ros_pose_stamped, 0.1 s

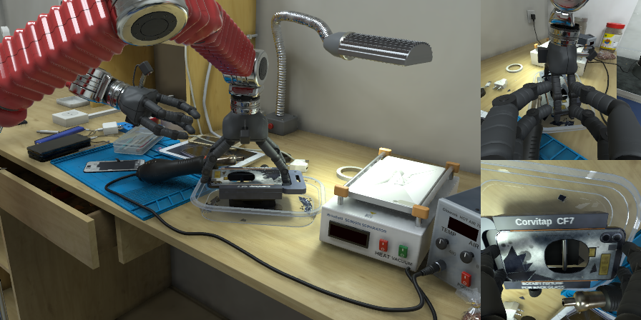R 499 -431 65, 5 3 -100, -66 75 -1, 126, tips 18 -85 140, 18 85 140, -18 85 140, -18 -85 140. L 439 -323 171, 39 -86 -31, -90 -43 5, 24, tips 18 20 147, 18 -20 147, -18 -20 147, -18 20 146. Camera -222 -1031 472, 71 60 -37, 65 -76 1
right_pose: {position: {x: 0.4988, y: -0.4306, z: 0.0653}, orientation: {x: -0.354, y: 0.935, z: 0.005, w: 0.029}}
right_gripper: {position: 0.1261}
right_thumb: {thumb_x: 0.0183, thumb_y: -0.0846, thumb_z: 0.1399}
right_index: {index_x: 0.0184, index_y: 0.0847, index_z: 0.1396}
right_middle: {middle_x: -0.0184, middle_y: 0.0847, middle_z: 0.1395}
right_ring: {ring_x: -0.0184, ring_y: -0.0845, ring_z: 0.1397}
left_pose: {position: {x: 0.4389, y: -0.3227, z: 0.1715}, orientation: {x: 0.692, y: -0.422, z: 0.485, w: 0.329}}
left_gripper: {position: 0.0238}
left_thumb: {thumb_x: 0.0184, thumb_y: 0.0198, thumb_z: 0.1468}
left_index: {index_x: 0.0184, index_y: -0.0199, index_z: 0.1466}
left_middle: {middle_x: -0.0184, middle_y: -0.0199, middle_z: 0.1466}
left_ring: {ring_x: -0.0184, ring_y: 0.0197, ring_z: 0.1464}

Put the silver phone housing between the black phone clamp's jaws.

right_pose: {position: {x: 0.4993, y: -0.4300, z: 0.0614}, orientation: {x: -0.355, y: 0.935, z: -0.003, w: 0.014}}
right_thumb: {thumb_x: 0.0184, thumb_y: -0.0736, thumb_z: 0.1445}
right_index: {index_x: 0.0184, index_y: 0.0670, index_z: 0.1465}
right_middle: {middle_x: -0.0184, middle_y: 0.0670, middle_z: 0.1464}
right_ring: {ring_x: -0.0184, ring_y: -0.0667, ring_z: 0.1469}
left_pose: {position: {x: 0.4388, y: -0.3228, z: 0.1715}, orientation: {x: 0.692, y: -0.422, z: 0.485, w: 0.329}}
left_gripper: {position: 0.0241}
left_thumb: {thumb_x: 0.0184, thumb_y: 0.0201, thumb_z: 0.1468}
left_index: {index_x: 0.0184, index_y: -0.0205, index_z: 0.1464}
left_middle: {middle_x: -0.0184, middle_y: -0.0205, middle_z: 0.1464}
left_ring: {ring_x: -0.0184, ring_y: 0.0195, ring_z: 0.1464}
